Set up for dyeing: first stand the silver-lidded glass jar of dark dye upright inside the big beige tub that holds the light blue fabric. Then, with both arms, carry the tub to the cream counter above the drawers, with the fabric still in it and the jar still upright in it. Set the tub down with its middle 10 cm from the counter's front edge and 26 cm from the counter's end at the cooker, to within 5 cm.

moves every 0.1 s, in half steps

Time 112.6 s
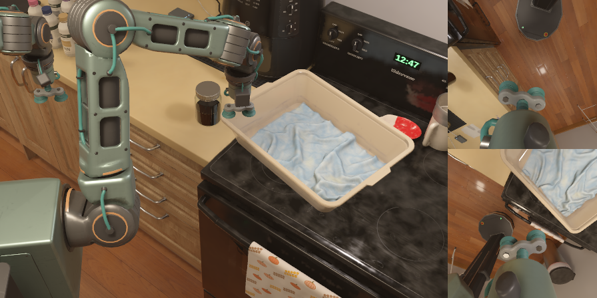C547 R509706476500600500599500513040e448622439 L395706490501600500401501488040e341633438

hold
R498502506
R494506517500502500500
R490514535500506500500
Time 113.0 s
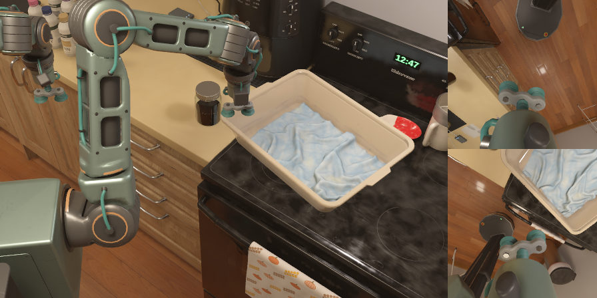C547 R508707477500600500599500512040e448623440 L395706490501600500401501488040e341633438

R486520555500508500500
R482528572500510500500
R477534585500512500500
R477534592502512501500
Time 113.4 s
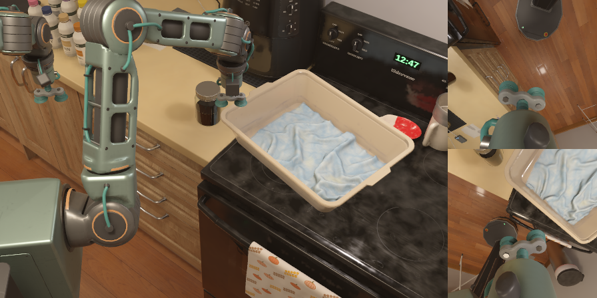C547 R504714495500600499600500504040e451627447 L395706490501600500401501488040e341633438

R476534594502514501500
R475536593502514501500
R475536593503512499500
R477534592503512499500
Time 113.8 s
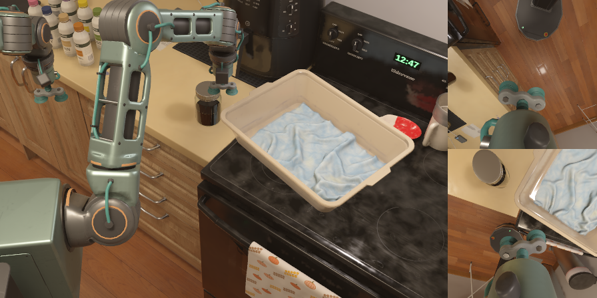C547 R499721516500600499600500494040e457634457 L395706490501600500401501488040e341633438

R477534592502514501500
R475536593502514501500
R476536594502514501500
R480538591502514501500
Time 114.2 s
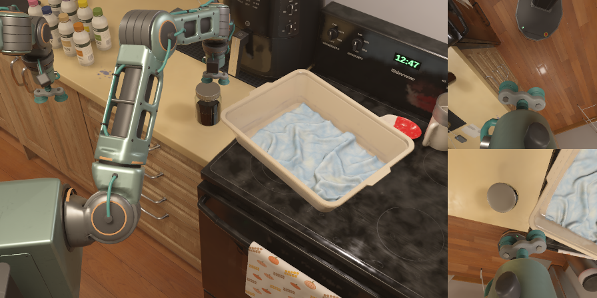C547 R494728534500600499599500485040e462646467 L395706490501600500401501488040e341633438

R481542587503512499500
R486544578503512499500
R494544564502510501500
R499538544502508501500
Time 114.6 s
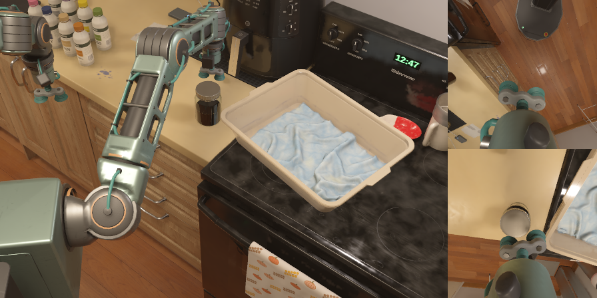C547 R491737551500600499597500476040e467663477 L395706490501600500401501488040e341633438

R503528527503506499500
R502516511
hold
R500500500
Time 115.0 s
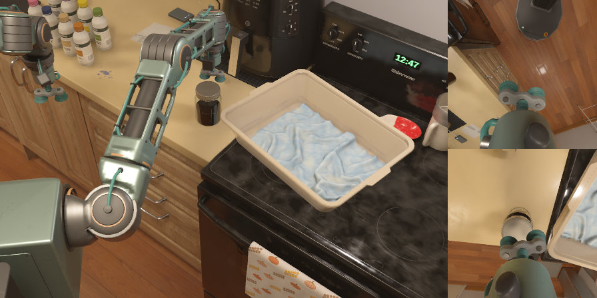C547 R491742554500600500596500474040e469669479 L395706490501600500401501488040e341633438

hold
R500500500500500500460
R500506500
R499512497
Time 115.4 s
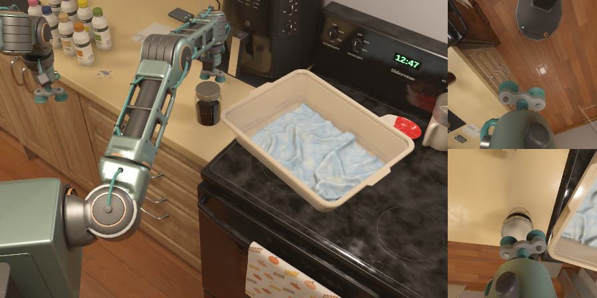C547 R491742555500600500596500474040e469669480 L395706490501600500401501488040e341633438

R497522497
R495532496
R495536496
R497534497
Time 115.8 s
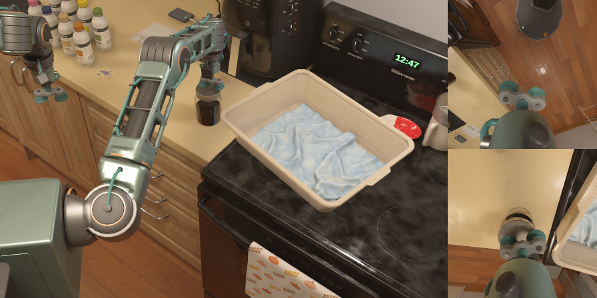C547 R491749554500600500596500474000e468671481 L395706490501600500401501488040e341633438

R497528497
R499520497
R500510500
R500512500
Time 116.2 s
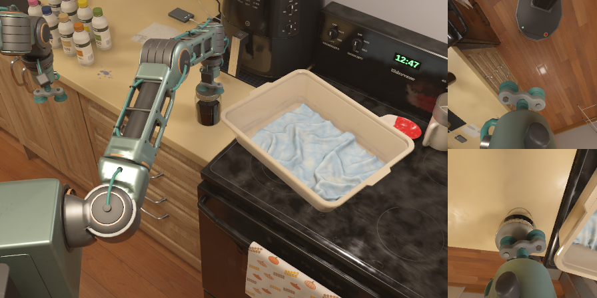C547 R490752553500600500596500474000e468673481 L395706489501600500401501488040e341633438

R500514500
hold
hold
R500506500 L503504503499498497500
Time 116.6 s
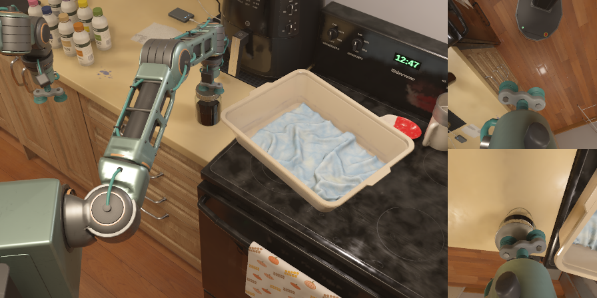C547 R490752554500600500596500474000e468673481 L395706489501600500401501488040e341633438

R500498500 L507508505496494492500
R500478500500498500500 L510514508494488487500
R500454500500494500500 L512518509494484483500
R501428498501488498500 L514522507492482476500
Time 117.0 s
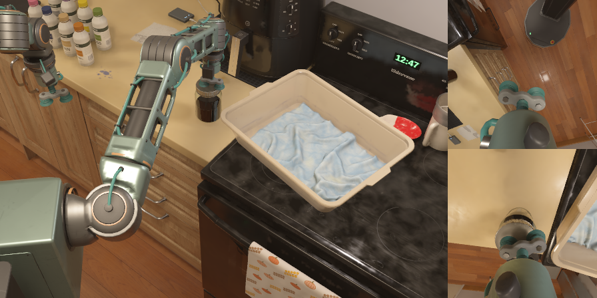C547 R491747554499600500597501477000e468670480 L398710492512599496403511478040e336636443

R502410494501486498500 L515526505491478473500
R504400495500482500500 L516526508491478471500
R512400496500478500500 L517528511491478471500
R528412489500476500500 L519528511489476471500
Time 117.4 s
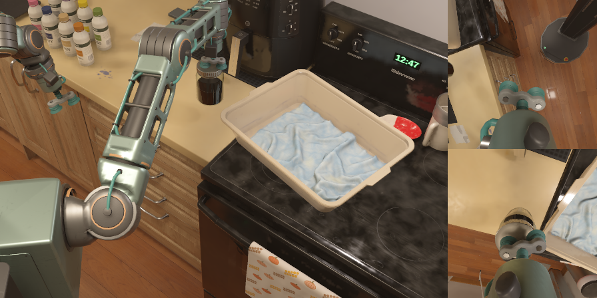C547 R493727552500600500600500491000e469662476 L401716494534594493413528460040e324646454

R541426481500476500500 L520528509489476471500
R555446473500476500500 L519528507491478473500
R570464466502476501500 L518528509491478473500
R583480460502476501500 L518528509489478471500
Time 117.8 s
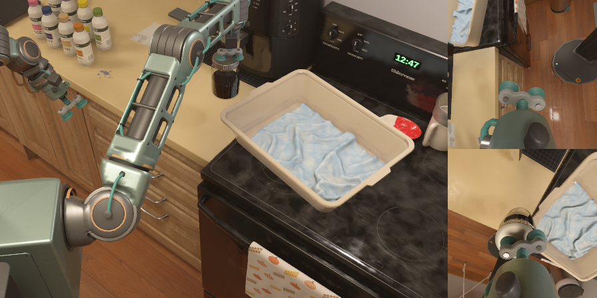C547 R506717546500600500600500509000e476658472 L406722496553584493428541443040e314658462

R590490456500476500500 L519528511489476471500
R593494455501476498500 L519528511491476471500
R596494454501476498500e556518480 L518528509491478471500
R591494454500478500500 L516526508489478471500
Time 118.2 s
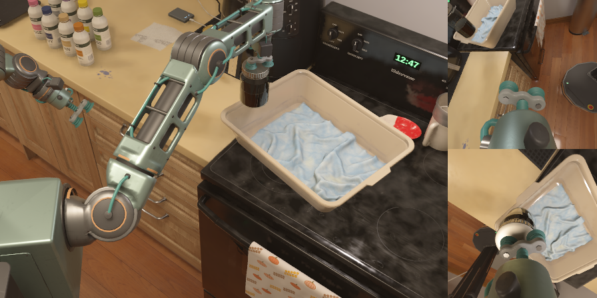C547 R527717536500600500596500527000e487660467 L410729499571571498449549429040e305672467

R586496457500480500500 L518526509489478471500
R573496463500482500500 L516526508492480476500
R558496470500484500500 L512520509493482478500
R540494478501490498500 L509514503495486483500
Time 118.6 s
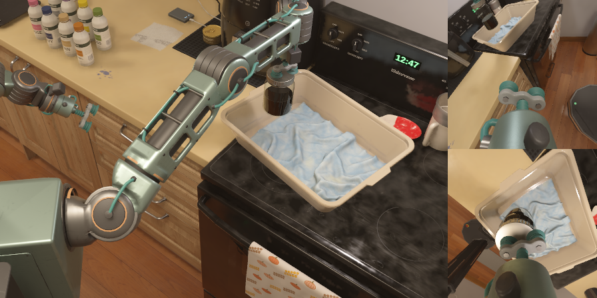C547 R542717529499600500592501539000e498666463 L413734501582557505469551420040e300685469

R524494487501494498500 L504508501497492490500
R511496493 L500504500498496495500
hold
hold
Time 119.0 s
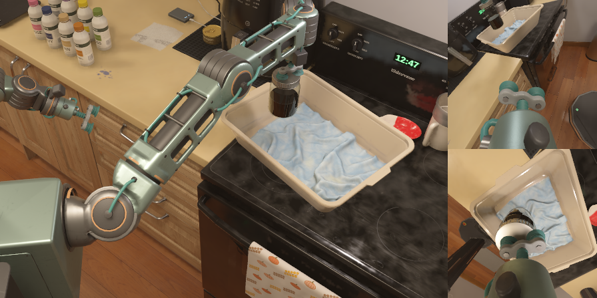C547 R545717528500600500591500541000e500668462 L414735501584555506473551418040e299689470

hold
hold
hold
R496494499
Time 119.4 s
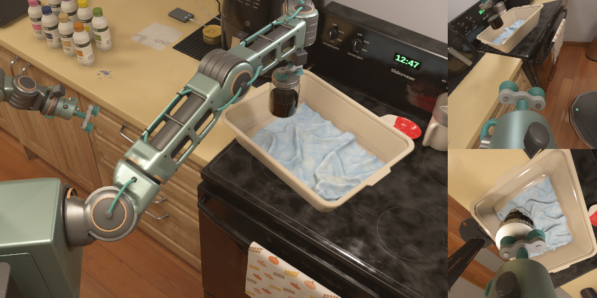C547 R545717528500600500591500541000e500668462 L414735501584555506473551418040e299689470

L498498499
hold
R499494497
L499500497
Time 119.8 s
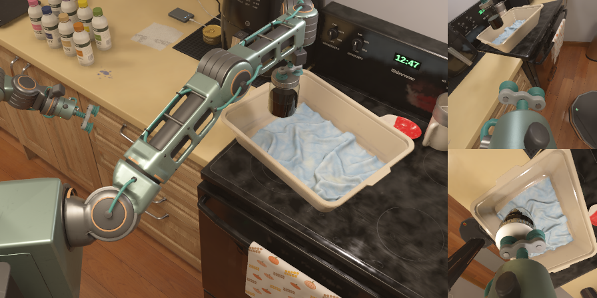C547 R544717528500600500591500541000e500667462 L414735501583555506473551418040e299689470

hold
R498500499
R497510501 L502502501499496496500
R497524503 L506508502497492490500
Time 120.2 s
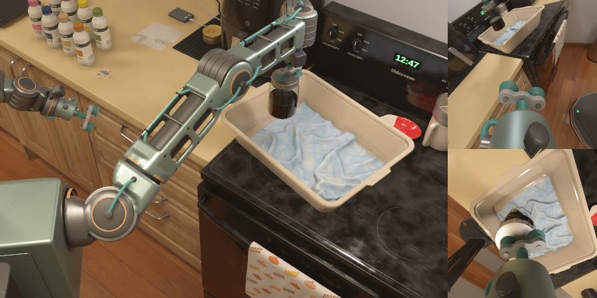C547 R544719528500600500591500541000e500668462 L414735502585553508476551417040e299689470

R497542503502498501500 L509516505495488485500
R497556503 L512520507492484480500e490562503
R497564501 L516524508490480475500
R498566499501500498500 L517526511491478473500
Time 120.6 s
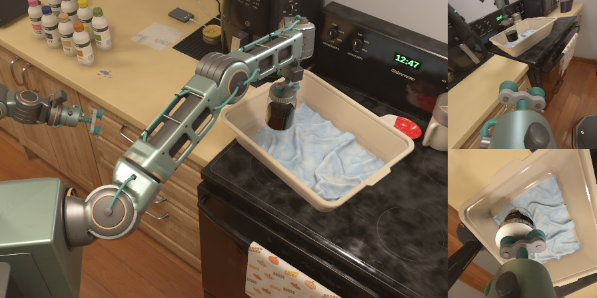C547 R544733529500600500591500541000e499671465 L417740503590540516495548412040e297701470

R499564497 L517528511491476471500
R499558497 L517528511489476471500
R499546497 L517526511489476471500
R501532498 L516524508491478473500
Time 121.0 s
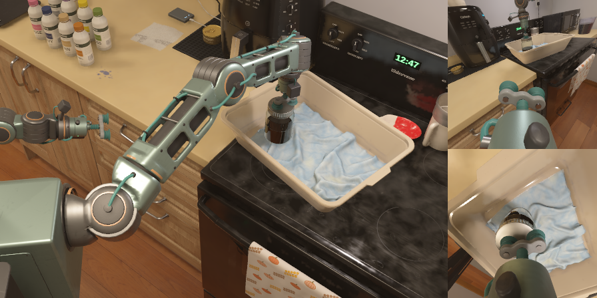C547 R544746529500600500591500541000e498676468 L421746506593522530520539410040e298719469

R501520498 L515524505492480476500
R498510499 L513520505494484481500
R498504499 L507512505497488486500
R499502497 L503506503497492490500
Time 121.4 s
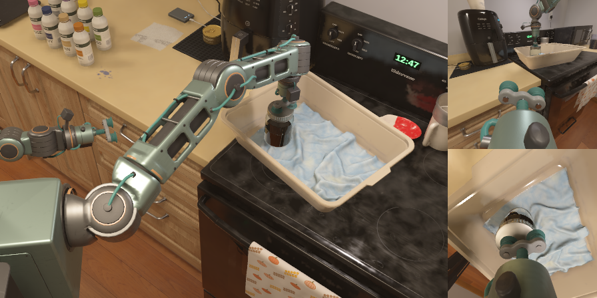C547 R544748529500600500591500541000e498678469 L424750507591513538533532411040e301730467

R501502498
hold
hold
R500502500
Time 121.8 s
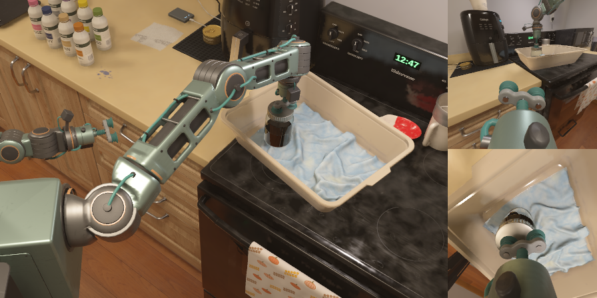C547 R544748529500600500591500541000e498678469 L424750508591511540535531411040e301732466

L500500500
L502500501
hold
L502500501
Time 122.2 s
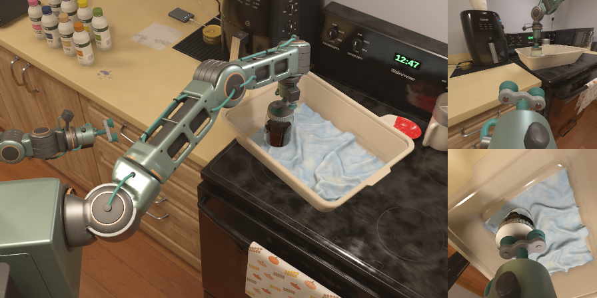C547 R544748528500600500591500541000e498678469 L424750508591511540535531411040e301732466

hold
hold
R500498500500500500530 L502500501
L502502501499498497500
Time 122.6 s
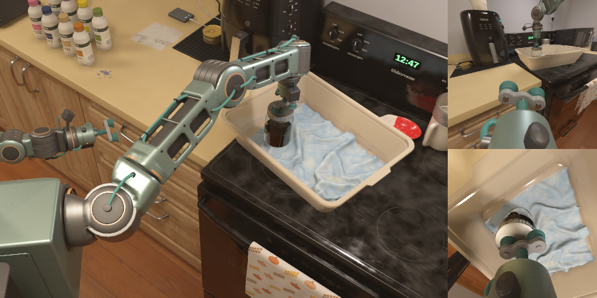C547 R544748528499600500591501541000e498678469 L424750508591511540535531411040e301732467

L504504501498496495500
R500496500 L504506501498494493500
R499492502502498494500 L506510502496492492500
R502488501505498491500 L505510504495492490500
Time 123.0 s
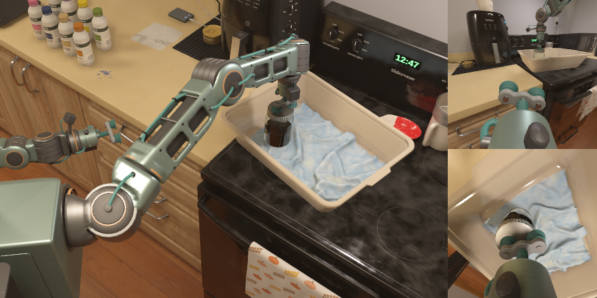C547 R544748529501600501591499542040e497677469 L425752508590508543540527412040e303736465

R511484498509498486500 L505510504495492490500
R524480498512496479500 L507510505497490490500
R542480496516494474500 L510510502497490490500
R562486493517494470500 L513510500497492490500
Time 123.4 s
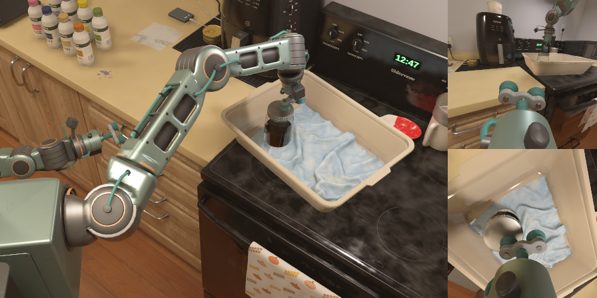C547 R551743528518598512588479544040e489671472 L427755509587502550548521415040e306742463

R577492492518494468500 L516510497497492490500
R584496490520492469500e491518512 L521510495497492490500
R589498490520492469500e499524508 L524510494497492490500
R588498492519494466500 L524510494496494492500
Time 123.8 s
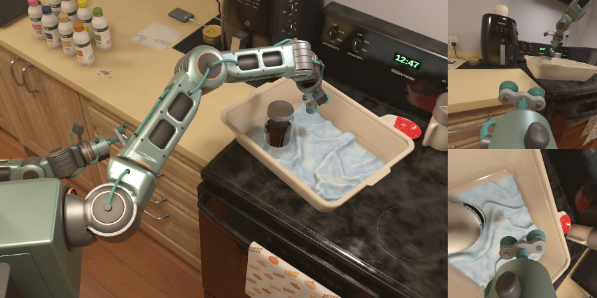C547 R567743526536590525579457543040e487674474 L431757508584498554553516417040e312748461

R586498491519494466500 L522508491496494492500
R584500490520494469500 L522510491497492490500
R581506489520494469500 L522510493497492490500
R572514490521494467500 L524510492496494492500
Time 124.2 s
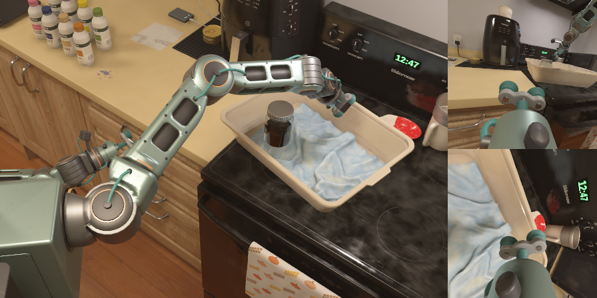C547 R587743524556572541562431538040e491680474 L437759506581493558559510420040e318753459

R560522492521494467500 L524512494496494492500
R548530496520494469500 L524510494496492492500
R540536495520494469500 L522510493496492492500
R534540493520494469500 L522510491498492493500
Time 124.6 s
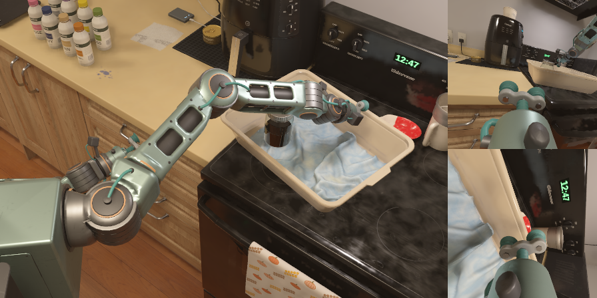C547 R598750524568551553542414529040e494691475 L442762505577491563563504423040e326758455

R530538494517494470500 L522508491498494493500
R525532494515494476500 L517508495498496493500
R517522495512496483500 L512506496498496495500
R510512497509498488500 L508504496
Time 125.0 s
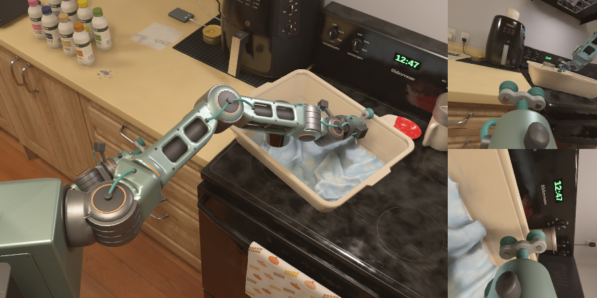C547 R603756523572534560527406522040e497701474 L446763504575488565566500425040e332761452

R503506499
hold
L497500501501500498500
hold
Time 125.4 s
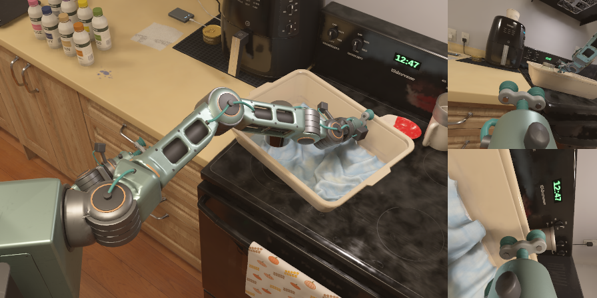C547 R603756523573533560525405521040e497703473 L446763504574488566566500425040e332761452

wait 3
R500500500
R502500501
hold
R500500500
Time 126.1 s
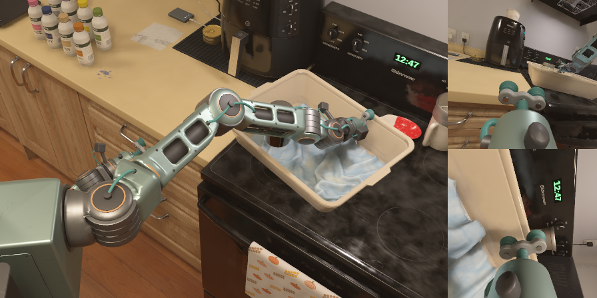C547 R603757523573533560525405521040e497703473 L446763504575488566566500425040e332762452

hold
hold
R505502504500500500460
R511504510
R518508515
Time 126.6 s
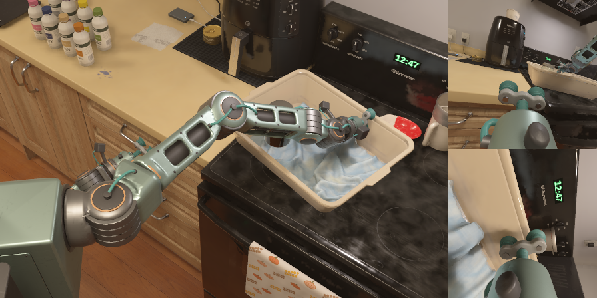C547 R604757524573533560525405521040e499705472 L446763504574487566566500425040e332762452

R521510518
R521506518
R516502514
R512498509
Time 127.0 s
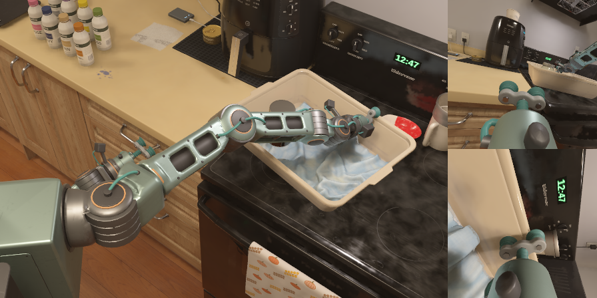C547 R609759528573533560525406521000e504711467 L446763504575488566566500425040e332762452

R507498505
R504498501
hold
hold
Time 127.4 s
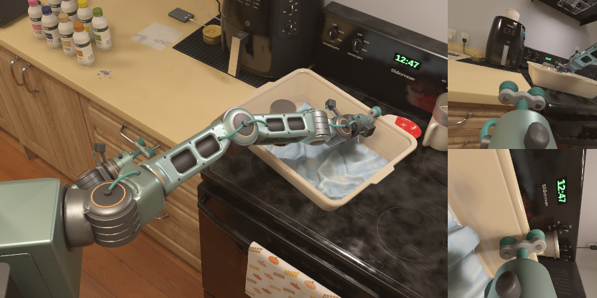C547 R610759529573533560525406521000e506712466 L446763504574488566566500425040e332761452

hold
hold
R494498498 L500500500500500500460
R486498497 L502500501
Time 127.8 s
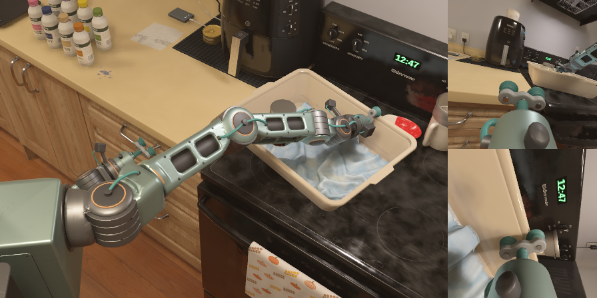C547 R610759528573533560525406521000e505712467 L446763504575488566566500425040e332761452

R476500496 L503500503
R467500492 L504500506e508504496
R457500491 L506500507e508504495
R448500490 L506500507
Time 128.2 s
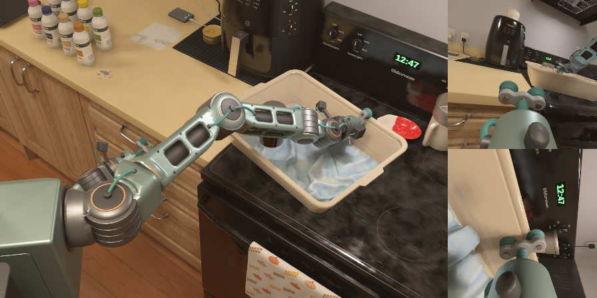C547 R601759526573532560525405520000e498706473 L447764505574487566566500425000e334762451

R441500487 L506498507
R433500484 L506498507
R432500484 L506500507
R433500484 L506500507
